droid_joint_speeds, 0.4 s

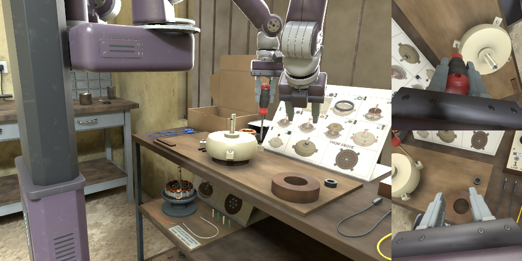R joints 40 34 37 115 120 43 -9, 388 -293 221, 58 28 -76, 45 -89 2, 46. L joints -32 53 21 60 0 46 81, 491 -78 228, 0 0 -100, -76 65 1, 32. Torso joints 890. Base. Camera -242 -705 352, 57 78 -24, 81 -59 1

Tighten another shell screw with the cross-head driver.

[0.00, 0.00, 0.00, 0.00, 0.00, 0.00, 0.00, 0.51, 0.00, -0.03, 0.02, 0.03, -0.02, -0.03, -2.19, 0.76, 0.000, 0.000, 0.000, 0.000]
